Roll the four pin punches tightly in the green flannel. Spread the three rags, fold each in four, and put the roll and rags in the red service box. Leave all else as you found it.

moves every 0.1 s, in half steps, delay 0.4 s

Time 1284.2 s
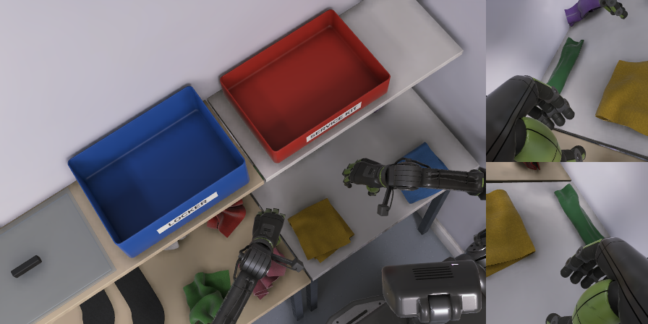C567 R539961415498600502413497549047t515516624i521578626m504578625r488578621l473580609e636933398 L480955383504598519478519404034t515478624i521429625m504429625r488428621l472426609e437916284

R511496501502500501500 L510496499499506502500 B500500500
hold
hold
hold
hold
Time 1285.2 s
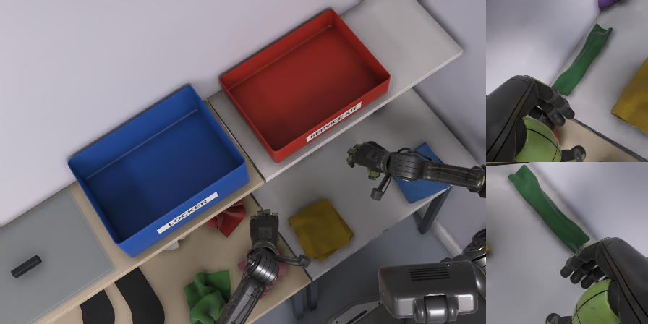C567 R541960427495600505424493565047t515516624i521578626m504578625r488578621l473580609e637933398 L478954383500598522497522402034t515478624i521429625m504429625r488428621l472426609e438919284

R502500497e498492508
Re496500503
Re478536478
Re468554464
Re464554462
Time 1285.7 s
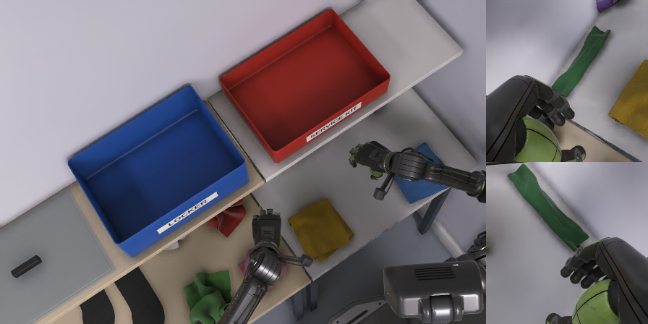C567 R543960427495600505424493565047t515516624i521578626m504578625r488578621l473580609e635938395 L480954383500598522497522402034t515478624i521429625m504429625r488428621l472426609e439919284

Re460552461
Re460544466
hold
L500498500
hold
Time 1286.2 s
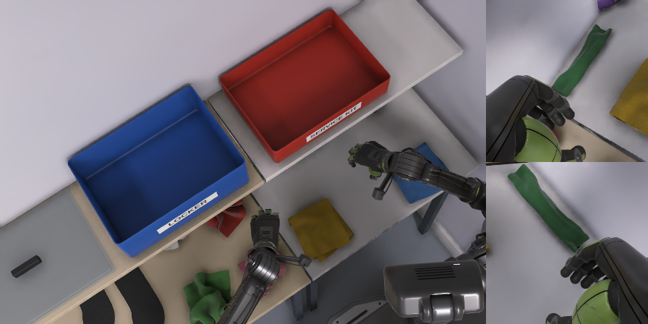C567 R542960427495600505424493565047t515516624i521578626m504578625r488578621l473580609e629946390 L478954383500598522497522402034t515478624i521429625m504429625r488428621l472426609e438919283

hold
hold
R507498513501506503500
R511498529501512503500
R516496546503516504500
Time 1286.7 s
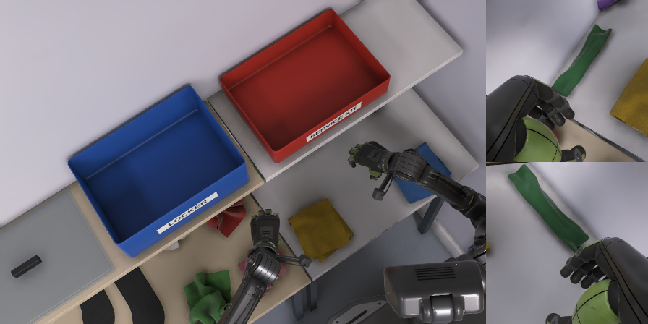C567 R542960427495600505424493565047t515516624i521578626m504578625r488578621l473580609e624951386 L478954383500598522497522402034t515478624i521429625m504429625r488428621l472426609e438919283

R518494558504520505500
R521496565504524505500
R521496565504524505500
R520496566507522504500
R521496565507520504500
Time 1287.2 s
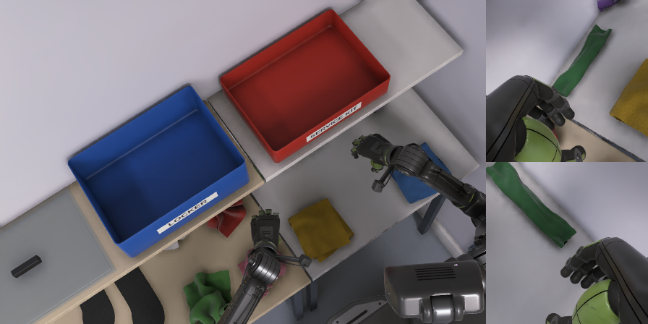C567 R544959433494600506430491570047t515516624i521578626m504578625r488578621l473580609e624951386 L478954383500598522497522402034t515478624i521429625m504429625r488428621l472426609e438919283

R521498565505518503500
R521496565505518503500
R522498563505518503500
R520498562507518504500
R516498550505514503500
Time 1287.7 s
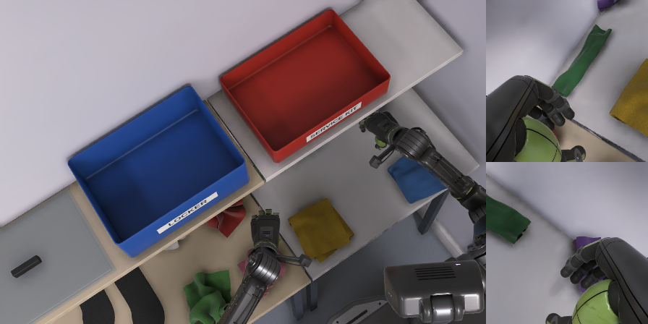C567 R550959454492599513448485584047t515516624i521578626m504578625r488578621l473580609e623950388 L478954383500598522497522402034t515478624i521429625m504429625r488428621l472426609e438919283

R511496534503510502500
R507496516
hold
hold
R501498498
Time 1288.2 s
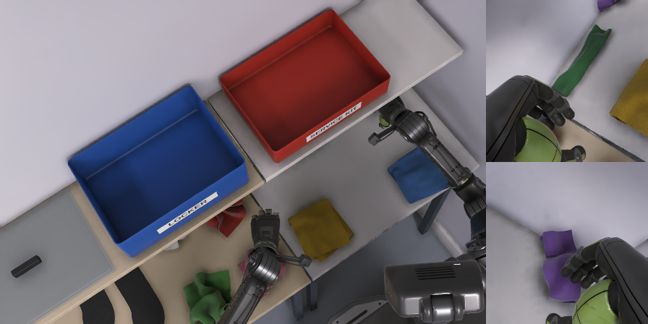C567 R555959470492598518461480590047t515516624i521578626m504578625r488578621l473580609e620948392 L478954383500598522497522402034t515478624i521429625m504429625r488428621l472426609e438919283

R500498500t500505500i500495500m500495500r500496500l499495500
R499500511500502500500t500509499i500495499m500498500
R497502526498504499500t500504500i500496500m500496500
R495504541497506498500t500511498i500494499m500497499l500499500
R494508552497508498500t500498500i500501500m500500501
R493512553495508497500i500501500m500500501
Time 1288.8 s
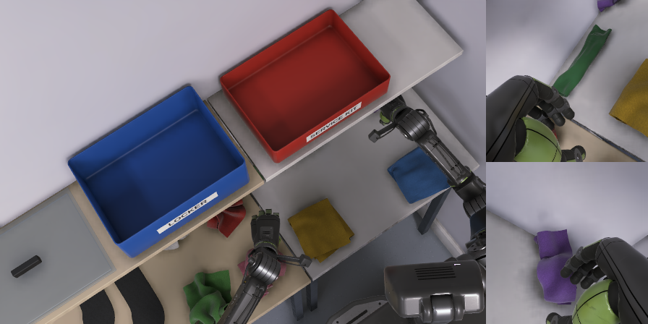C567 R555959472492598519463479591043t515518624i521575626m504575625r488576622l472578609e619947392 L478954383500598522497522402034t515478624i521429625m504429625r488428621l472426609e438919283

R493518549495506497500
R494522543495504497500t500498501m500499500
R495528534492504498500
R495530525492502498500
R496532516492500498500
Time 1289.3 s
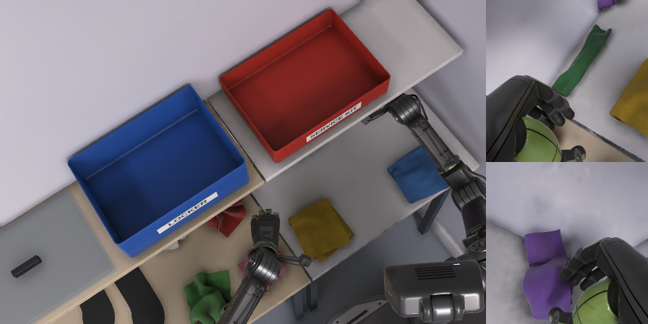C567 R554962485495599515468484594037t515522624i521573625m504574626r488574622l472575609e611943399 L478954383500598522497522402034t515478624i521429625m504429625r488428621l472426609e438919283

R498528508495500497500
R499524502497502498500
R500518500
R500512500498500499500
R501506498
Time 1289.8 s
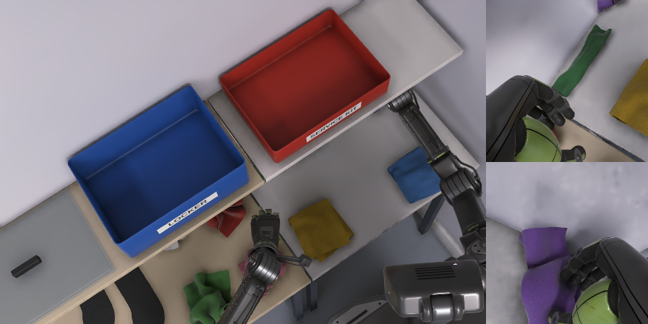C567 R552971492498600507470493595037t515521625i521573625m504573626r488574622l472575609e603938403 L478954383500598522497522402034t515478624i521429625m504429625r488428621l472426609e438919283

hold
hold
hold
hold
hold
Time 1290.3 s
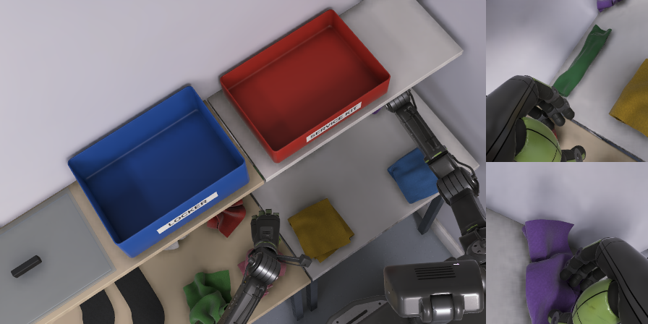C567 R552975493499600505470495595037t515521625i521573625m504573626r488574622l472575609e601938404 L478954383500598522497522402034t515478624i521429625m504429625r488428621l472426609e438919283

hold
R501500498
hold
R501500498t499500499
hold
R501500498
Rt500499500
R501500498
Rt500499501
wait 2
Ri500499500m500500499
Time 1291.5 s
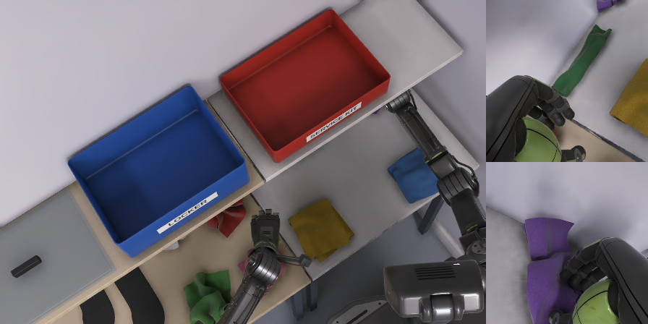C567 R552976493499600505470495595037t515521624i521573625m504573626r488574622l472575609e601938404 L478954383500598522497522402034t515478624i521429625m504429625r488428621l472426609e438919283

R501498494500498500500t501500500
R503500486500492500500
R507500474500486500500
R512500463499480502500i500501500
R514502455497474501500
R513502452498472499500m500500501
R510502453498472499500
R505502455498472499500
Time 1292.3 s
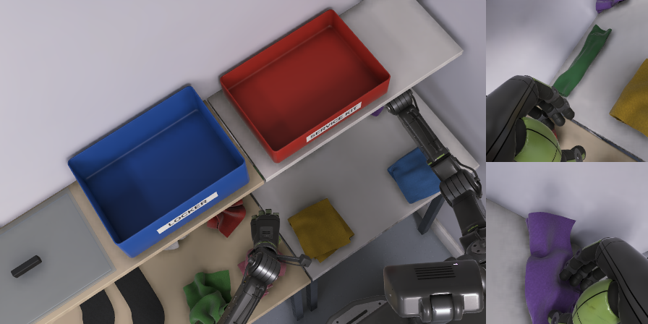C567 R553976490499600505465495593037t515520624i521572625m504573625r488574622l472575609e604940402 L478954383500598522497522402034t515478624i521429625m504429625r488428621l472426609e438919283

R498502455498470499500m500499500
R493500455498468499500
R489500455498468499500t500501500
R484500454498468499500
R481500457498468499500
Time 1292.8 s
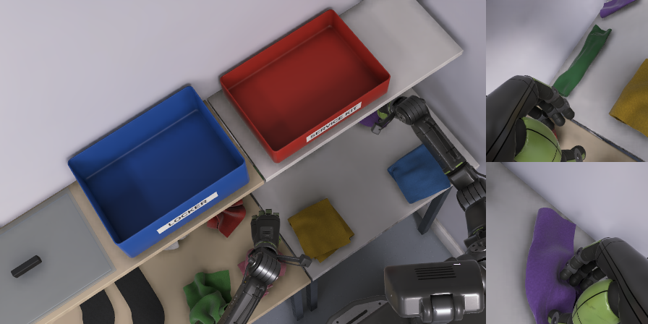C567 R555977479498600504444496583038t515520624i521573625m504574626r488574622l472575609e615944397 L478954383500598522497522402034t515478624i521429625m504429625r488428621l472426609e438919283

R480500459498470499500
R477500460498472499500t499500500
R472500464498476499500m500500499
R468500466500478500500t500499500
R463500468500480500500
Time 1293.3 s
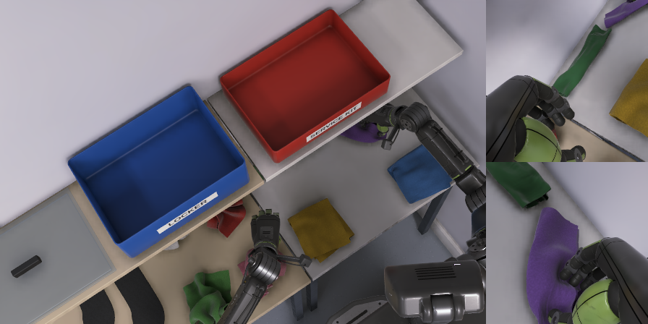C567 R552978465498600502420497560037t515521624i521573625m504573626r488574622l472575609e620944395 L478954383500598522497522402034t515478624i521429625m504429625r488428621l472426609e438919283

R462500470498482499500
R462500470498484499500
R468500475500486500500m500500501
R483500486
hold
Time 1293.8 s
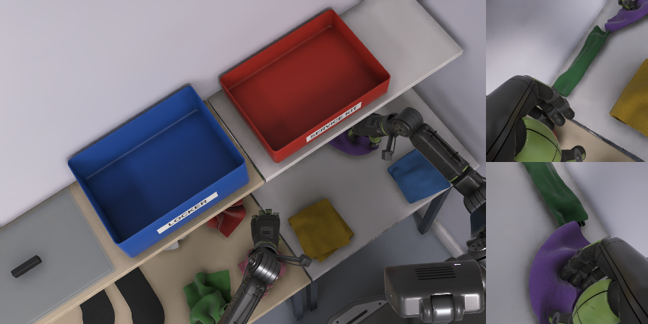C567 R544978456499600501408498540037t514521624i521573625m504573625r488574621l472575609e619945395 L478954383500598522497522402034t515478624i521429625m504429625r488428621l472426609e438919283

hold
Rt501500500m500501500
R501500498
R489496487498494499500
R474494476498488499500i500500501
R466496472498486499500
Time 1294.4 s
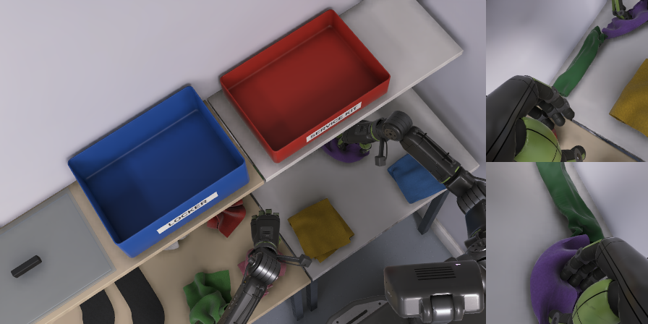C567 R537978451499600501405499531037t515520624i521573625m504572625r488574621l472575609e615945396 L478954383500598522497522402034t515478624i521429625m504429625r488428621l472426609e438919283

R462498470500484500500
R461500471500484500500i500500499
R461500471500486500500
R461500471500488500500
R460500473500490500500
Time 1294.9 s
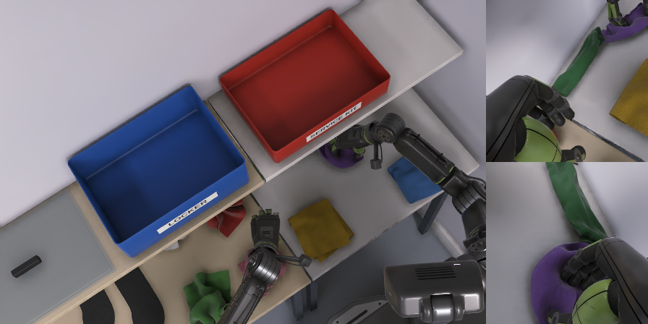C567 R532977447500600500403500524038t515520624i521573626m504573625r488574621l472575609e612945397 L478954383500598522497522402034t515478624i521429625m504429625r488428621l472426609e438919283

R459500475500492500500t499500500
R461500476500494500500
R462500474500494500500
R460500473500494500500
R459500475500494500500i500500501
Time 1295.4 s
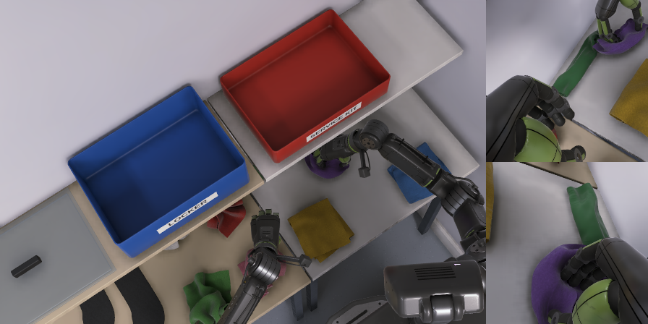C567 R520978438500600500401500511038t515520624i521573625m504573625r488574621l472575609e605945397 L478954383500598522497522402034t515478624i521429625m504429625r488428621l472426609e438919283

R459500475500494500500
R459500475500494500500
R462500474500492500500t501501500i500501500
R467500477m500501501
R477500485500496500500
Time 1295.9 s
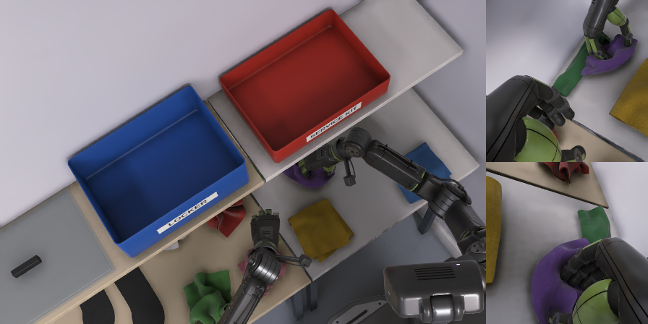C567 R510978432500600500400500505037t514520624i521573625m504573625r488574621l472575609e596946396 L478954383500598522497522402034t515478624i521429625m504429625r488428621l472426609e438919283

R487500490
Ri500501500
hold
hold
Ri500501500
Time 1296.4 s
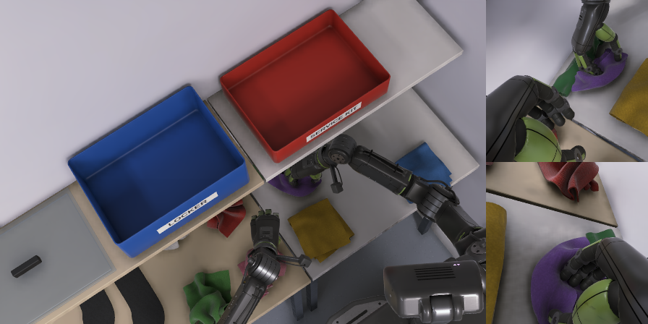C567 R500978426500600500400500499037t515521624i521573626m504573625r488574621l472575609e589945396 L478954383500598522497522402034t515478624i521429625m504429625r488428621l472426609e438919283

Rm501501500
R503494499 L503492499
R503482499t500499500e500482500 L503478499e500482500
R503464502e500464500 L503462499e500464500
R503450502m499500500e499454502 L501450498e500454500
R503448499i500499500e499456502 L501450498e499454502
R501450498e499458502 L503452499e499458502
R503456499e499460502 L503458499e501462503
